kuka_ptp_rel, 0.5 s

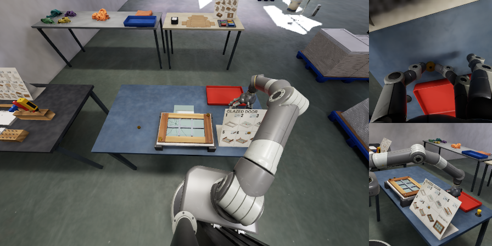R joints 27 68 27 59 -48 70 -103, 751 -170 872, -1 1 -100, 12 99 0, 18, tips 0 -22 175, 30 95 177, 0 20 178, -30 97 176. Torso joints 825. Base. Head 11 57. Camera 9 170 1681, 53 11 -84, 19 -98 0

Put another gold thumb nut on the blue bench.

PTP_REL {A1 -0.75, A2 4.46, A3 -0.91, A4 -2.21, A5 0.17, A6 -2.95, A7 0.89}
GRIP(3.0)
